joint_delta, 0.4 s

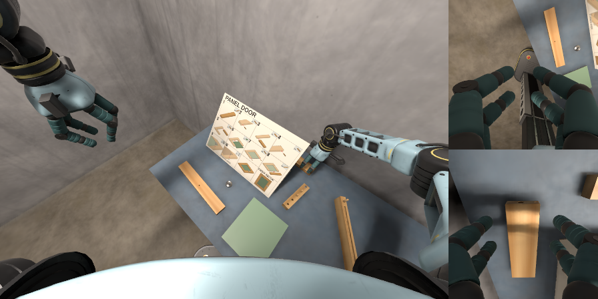R joints 70 49 -107 58 -84 56 58, 509 -414 54, -1 0 -100, -65 76 1, 72, tips 18 -44 131, 19 44 131, -19 44 131, -19 -45 131. L joints 106 72 -77 124 -69 110 -14, 358 271 451, 0 0 -100, 34 -94 0, 22, tips 19 19 131, 19 -19 131, -19 -19 131, -19 19 131. Torso joints 832. Base. Head 0 55. Camera 126 0 721, 57 0 -82, 0 -100 0

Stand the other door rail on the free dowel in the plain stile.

R480482503469507486487492t500504500i500496500m500495500r500505500 L500499500499500500500501i500500500m500501500r500500500 B500500500 E501500
